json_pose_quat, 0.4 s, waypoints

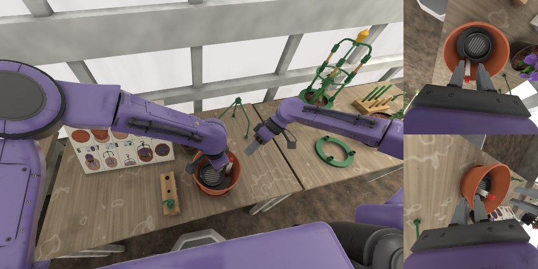R 418 -259 171, -17 53 -83, -49 68 54, 19. L 371 -108 195, 6 -14 -99, 94 34 1, 30. Base. Head -10 54. Camera 122 -13 742, 58 -10 -81, -17 -99 0
{"right": {"position": [0.418, -0.259, 0.171], "rotation": [0.007, 0.270, -0.918, -0.291], "gripper": 0.019}, "left": {"position": [0.371, -0.108, 0.195], "rotation": [0.068, 0.571, 0.817, -0.040], "gripper": 0.030}, "base": [0.000, 0.000, 0.000], "head": [-0.173, 0.942]}

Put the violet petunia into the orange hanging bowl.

{"right": {"position": [0.552, -0.166, 0.141], "rotation": [0.002, 0.029, -0.922, -0.387]}, "left": {"position": [0.304, 0.060, 0.163], "rotation": [0.008, 0.669, 0.743, -0.006]}}
